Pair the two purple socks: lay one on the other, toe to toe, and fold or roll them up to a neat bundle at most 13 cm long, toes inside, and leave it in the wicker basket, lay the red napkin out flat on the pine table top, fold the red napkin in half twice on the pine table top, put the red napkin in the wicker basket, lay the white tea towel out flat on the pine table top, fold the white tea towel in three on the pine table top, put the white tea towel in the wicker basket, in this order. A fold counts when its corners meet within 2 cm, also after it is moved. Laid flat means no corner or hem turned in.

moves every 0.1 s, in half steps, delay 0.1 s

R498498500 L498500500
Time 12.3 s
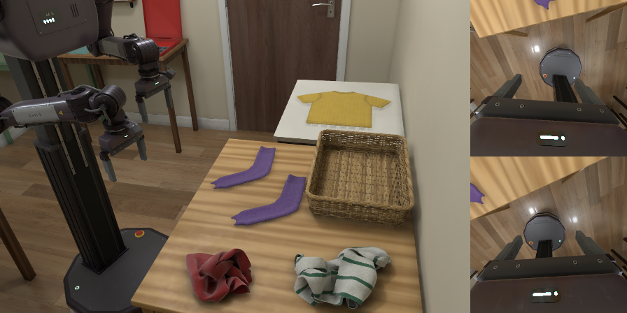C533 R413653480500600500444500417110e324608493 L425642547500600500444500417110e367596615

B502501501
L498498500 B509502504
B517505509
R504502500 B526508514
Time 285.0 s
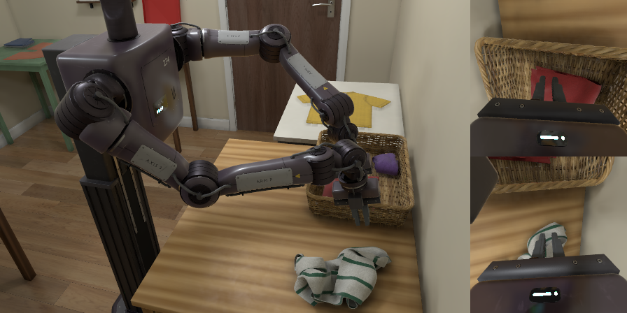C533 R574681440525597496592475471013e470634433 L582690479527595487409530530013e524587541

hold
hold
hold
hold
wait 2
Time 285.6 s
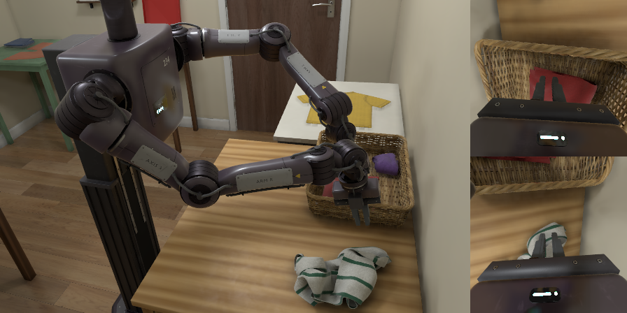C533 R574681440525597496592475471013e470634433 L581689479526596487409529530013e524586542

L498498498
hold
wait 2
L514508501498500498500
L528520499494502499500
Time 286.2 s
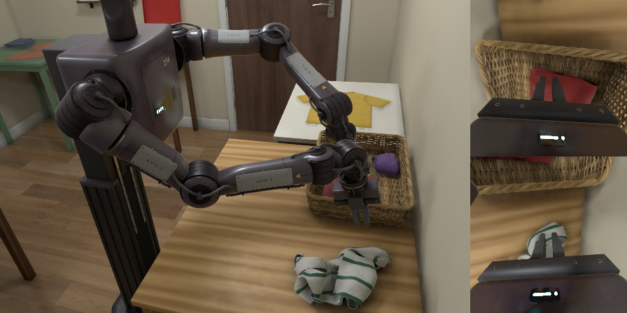C533 R574681440525597496592475471013e470634433 L581690479527595487409529530013e524586542

L534530500490502499500
L536532500490502499500
L524528499494502499500
L510524499496502498500
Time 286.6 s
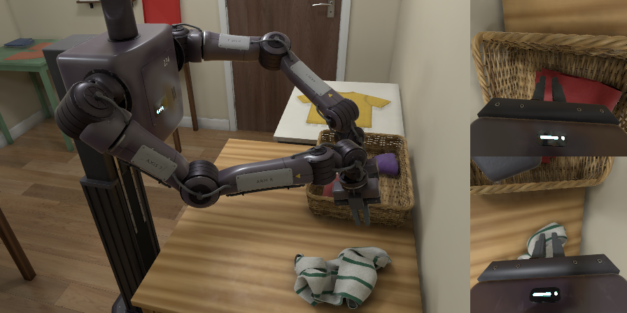C533 R574682440525597496592475471013e470634433 L590697479527594480410532529013e524592539

L502516500
L498508498
L502500498
L504498498
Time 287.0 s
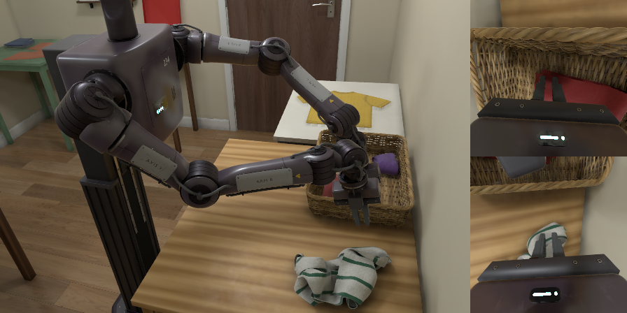C533 R574681440525597496592475471013e470634433 L591700478527594479410532529013e523596537

L506498497
L508496497
L508496495
L510496495
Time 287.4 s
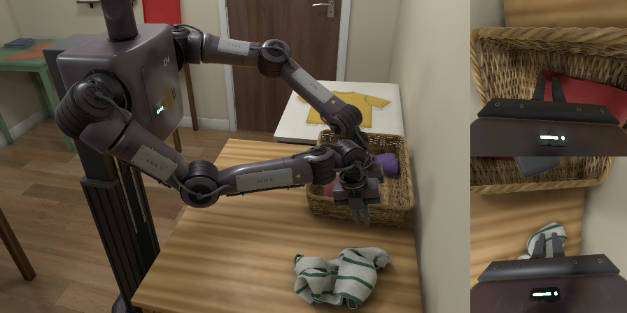C533 R574682440525597496592475471013e470634433 L593700478527594479410532529013e523597535

L510492497
L506488497
L496480500502500500500
L482474502504498500500
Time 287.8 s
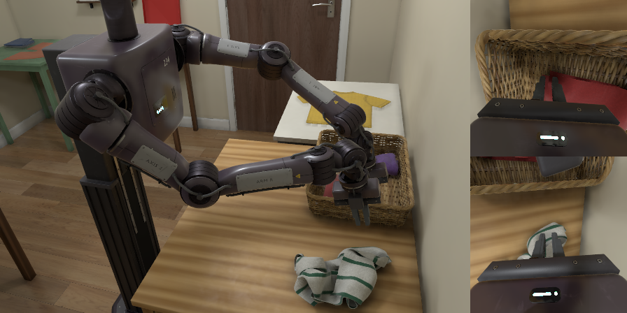C533 R574682440525597496592475471013e470634433 L595699477527594479410532529013e523597532

L466472504504498500500
L452472505506498501500
L449472507508498501500e506468515
L452474505508498499500
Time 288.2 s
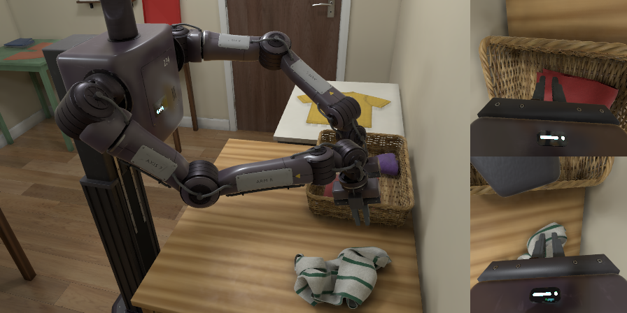C533 R574681440525597496592475471013e470634433 L588693478527595483409531529013e524591538

L464482506506498499500
L474488503
L486494501502500502500
hold
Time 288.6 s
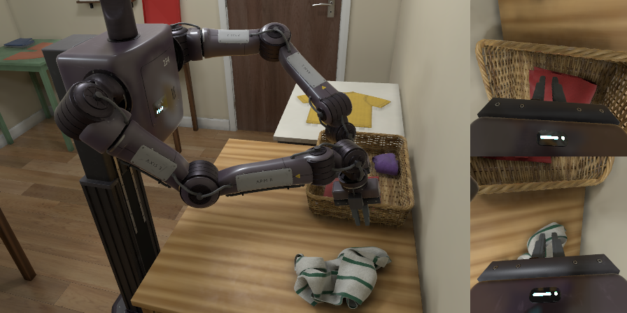C533 R574682440525597496592475471013e470634433 L581689479527595487409530529013e524586542

hold
hold
L498502516503500508518
L502506534507500513540
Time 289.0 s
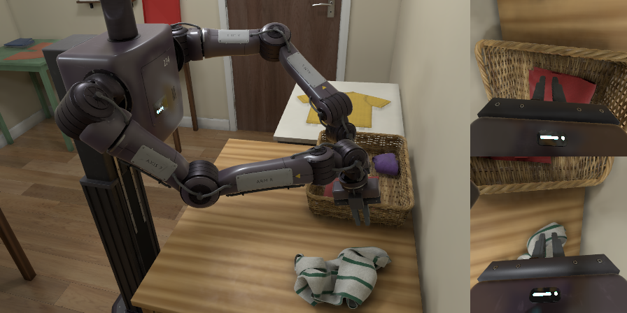C533 R574681440525597496592475471013e470634433 L581690479526596487409529530013e524586541

L503510548510498519540
L504514554510500523540
L504516556510500523540
L503514550510500519540
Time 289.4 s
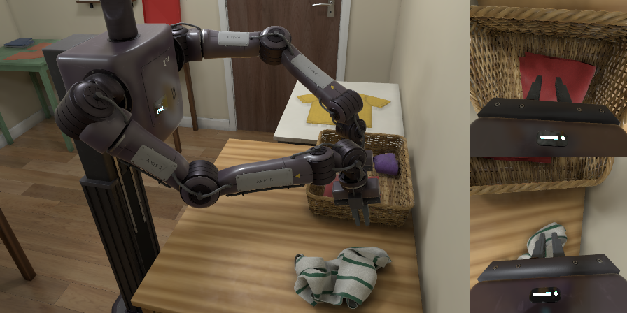C533 R574682440525597496592475471013e470634433 L583693490511599495406512531035e524588539

L499506528505500512538e496528466
Le494532485
Le495534490
Le495532490
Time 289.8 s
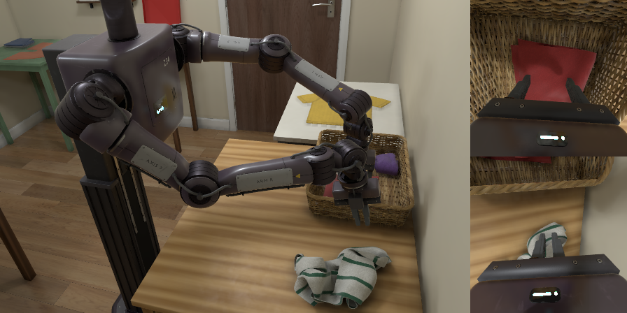C533 R574681440525597496592475471013e470634433 L583694495503600498405504531079e524593534

Le495530488
L496498500e494532485
Le492528485
Le494524485
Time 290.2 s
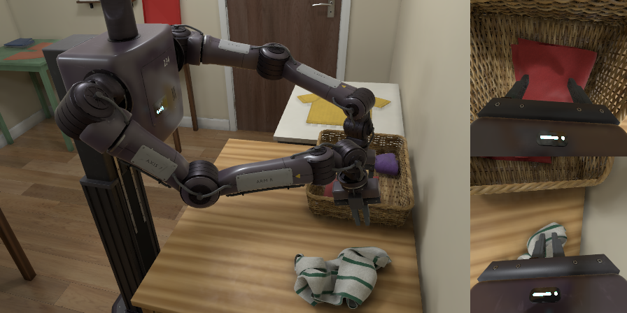C533 R574682440525597496592475471013e470634433 L584694495503600498405504531080e523599535

Le494524485
Le494522485
Le493520487
Le493520487
